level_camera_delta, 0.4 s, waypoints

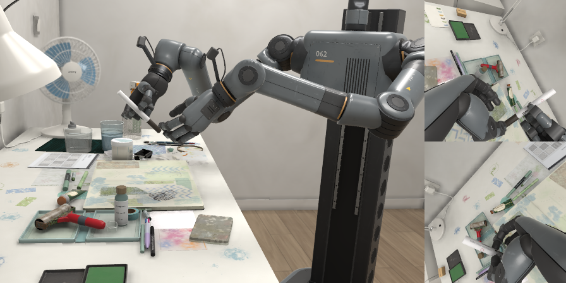R -175 183 1065, 7 36 -93, -59 77 25, 2, tips 17 32 107, 25 56 108, 6 45 63, -14 42 56. L -93 195 1049, -69 35 63, 34 -61 71, 30, tips 17 -24 123, 26 -70 124, 6 -70 125, -15 -70 121. Camera 415, 1 23 97, 100 -5 0

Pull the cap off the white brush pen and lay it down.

R500500500500500500498t502506498i500495497m500500500r500500500 L457521534496503501501t500500500i499500500m500500500r500500500
